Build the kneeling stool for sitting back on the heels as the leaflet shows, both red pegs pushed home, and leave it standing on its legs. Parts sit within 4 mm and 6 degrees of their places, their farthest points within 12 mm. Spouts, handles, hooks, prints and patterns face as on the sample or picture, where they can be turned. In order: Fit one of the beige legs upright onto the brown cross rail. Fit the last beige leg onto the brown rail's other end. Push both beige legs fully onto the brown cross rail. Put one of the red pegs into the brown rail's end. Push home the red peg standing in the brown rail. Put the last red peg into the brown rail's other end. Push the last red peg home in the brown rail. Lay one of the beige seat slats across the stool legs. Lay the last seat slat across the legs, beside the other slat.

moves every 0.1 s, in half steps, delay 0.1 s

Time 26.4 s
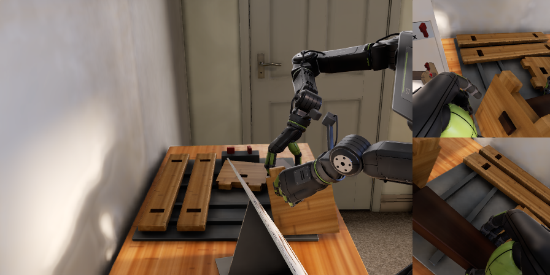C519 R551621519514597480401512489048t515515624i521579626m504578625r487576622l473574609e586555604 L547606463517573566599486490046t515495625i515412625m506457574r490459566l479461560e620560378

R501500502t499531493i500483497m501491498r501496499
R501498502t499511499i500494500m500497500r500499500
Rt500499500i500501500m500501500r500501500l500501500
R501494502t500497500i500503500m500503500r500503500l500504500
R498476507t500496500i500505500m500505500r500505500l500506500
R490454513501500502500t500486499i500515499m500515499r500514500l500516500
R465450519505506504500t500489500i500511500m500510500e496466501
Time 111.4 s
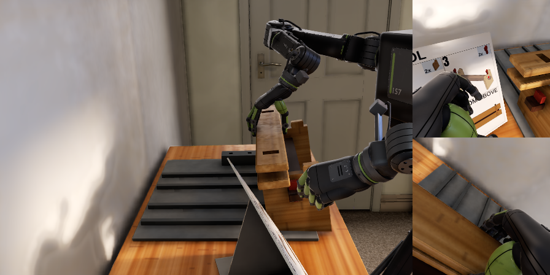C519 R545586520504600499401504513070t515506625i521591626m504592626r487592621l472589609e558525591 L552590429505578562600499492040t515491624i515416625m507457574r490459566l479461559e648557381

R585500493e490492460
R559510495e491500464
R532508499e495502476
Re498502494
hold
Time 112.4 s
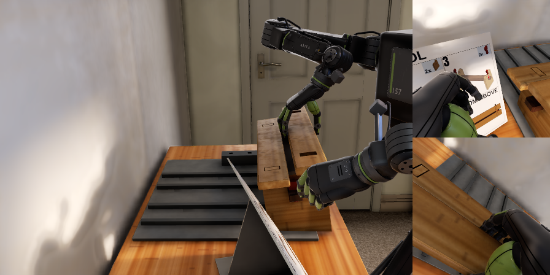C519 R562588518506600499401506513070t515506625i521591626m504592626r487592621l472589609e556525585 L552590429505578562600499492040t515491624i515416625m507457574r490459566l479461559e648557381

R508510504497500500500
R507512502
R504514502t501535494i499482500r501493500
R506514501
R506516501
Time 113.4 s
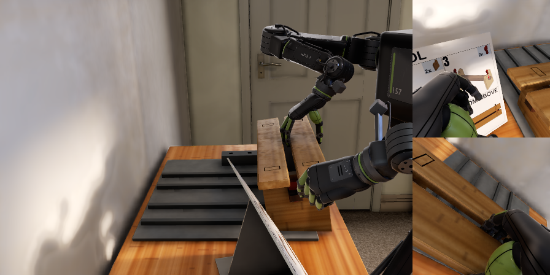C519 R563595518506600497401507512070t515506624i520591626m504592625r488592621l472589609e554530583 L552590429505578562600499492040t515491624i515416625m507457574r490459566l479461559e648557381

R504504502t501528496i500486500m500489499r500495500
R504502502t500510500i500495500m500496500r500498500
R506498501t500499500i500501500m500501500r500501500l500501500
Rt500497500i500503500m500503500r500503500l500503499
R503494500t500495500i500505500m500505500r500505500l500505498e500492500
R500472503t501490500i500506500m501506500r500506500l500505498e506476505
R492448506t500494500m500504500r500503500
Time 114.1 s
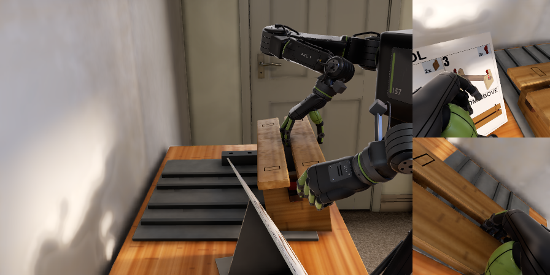C519 R564594517506600497401507512080t515502624i521597625m504596625r487597621l473592608e555527583 L552590429505578562600499492040t515491624i515416625m507457574r490459566l479461559e648557381

R476428518t500498500i500499500m500498500r500497500l500504499
R463418531t500502500i500494500m500495500
R461426535t500502500
R469442529
R485466516
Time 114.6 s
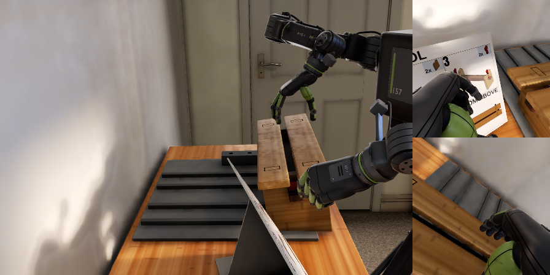C519 R556576524506600497401507512081t515499624i521594625m504595625r487595621l473595607e562520597 L552590429505578562600499492040t515491624i515416625m507457574r490459566l479461559e648557381

R496488505
hold
hold
hold
hold
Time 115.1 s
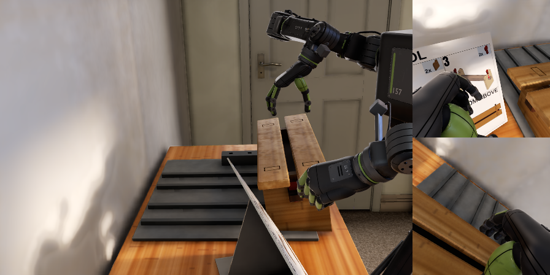C519 R555573524506600497401507512080t515499624i521594625m504594625r487595621l473595607e563520598 L552590429505578562600499492040t515491624i515416625m507457574r490459566l479461559e648557381

R504500505
hold
hold
hold
hold
hold
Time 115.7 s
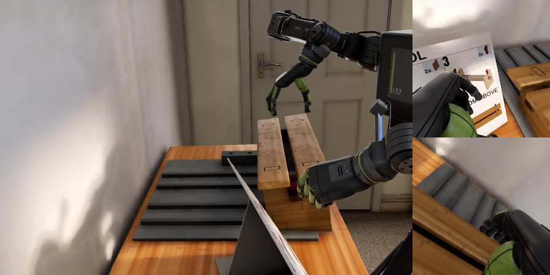C519 R555573525506600497401507512080t515499624i521594625m504594625r487595621l473595607e563520598 L552590429505578562600499492040t515491624i515416625m507457574r490459566l479461559e648557381

hold
hold
hold
hold
hold
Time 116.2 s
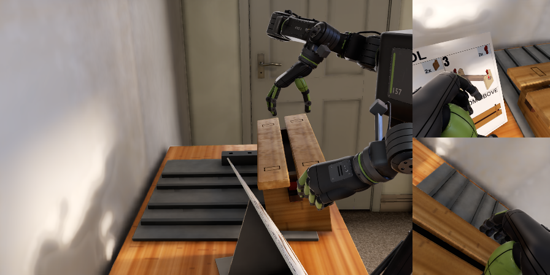C519 R555573525506600497401507512080t515499624i521594625m504594625r487595621l473595607e563520598 L552590429505578562600499492040t515491624i515416625m507457574r490459566l479461559e648557381

done
